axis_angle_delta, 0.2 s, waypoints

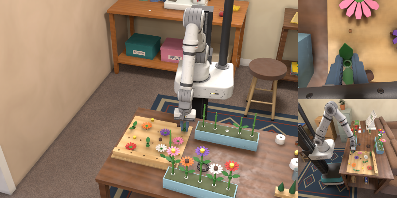R 469 -32 27, -1 1 -100, 0 -100 -1, 14. Base. Camera 1943 80 1279, -80 -16 -58, -18 98 -3

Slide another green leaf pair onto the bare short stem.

position: 0.0 0.0 2.7; rotation: 0.00 0.00 1.00 1.5; gripper: 1.0
base: 0.0 0.0 0.0
